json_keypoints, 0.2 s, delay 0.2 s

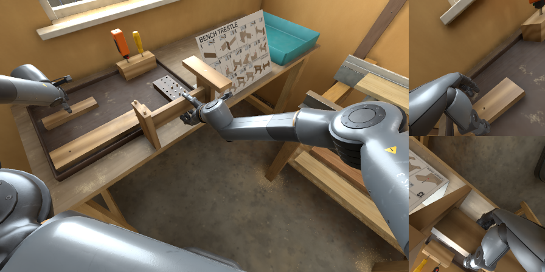R 623 246 947, 54 84 -2, -1 -2 -100, 63, tips 17 7 124, 27 86 125, 6 87 125, -16 87 121. L 509 747 912, 1 0 -100, -59 -80 0, 67, tips 17 -5 124, 27 -88 125, 6 -89 125, -16 -89 121. Base. Camera 120 21 1465, 57 17 -80, 29 -96 0
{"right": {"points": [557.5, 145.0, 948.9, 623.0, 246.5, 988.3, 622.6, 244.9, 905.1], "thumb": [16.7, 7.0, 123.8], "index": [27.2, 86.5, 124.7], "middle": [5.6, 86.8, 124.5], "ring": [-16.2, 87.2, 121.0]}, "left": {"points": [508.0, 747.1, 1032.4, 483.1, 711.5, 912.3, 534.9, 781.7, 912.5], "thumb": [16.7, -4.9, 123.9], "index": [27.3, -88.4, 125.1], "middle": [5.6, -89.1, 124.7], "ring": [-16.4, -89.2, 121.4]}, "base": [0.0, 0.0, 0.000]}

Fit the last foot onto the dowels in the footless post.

{"right": {"points": [557.7, 145.7, 947.3, 623.2, 247.0, 979.0, 622.6, 245.8, 910.7], "thumb": [22.0, 56.4, 109.9], "index": [28.2, 59.9, 121.7], "middle": [2.6, 70.8, 121.5], "ring": [-20.3, 81.1, 120.8]}, "left": {"points": [507.9, 757.8, 1023.9, 485.1, 721.7, 903.5, 532.8, 795.0, 904.3], "thumb": [16.8, -4.7, 123.9], "index": [27.9, -88.5, 125.1], "middle": [5.6, -89.6, 124.8], "ring": [-16.6, -89.0, 121.4]}}
